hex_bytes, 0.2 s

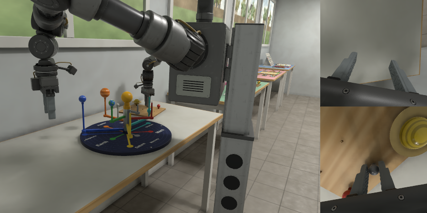R -74 440 1674, 0 100 0, -53 0 85, 21. L -350 238 767, 0 100 0, 54 0 -84, 65. Base. Camera 469, 1 26 97, 100 -3 0

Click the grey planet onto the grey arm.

8038077FE800800800EFF80080080080080080068A800800800
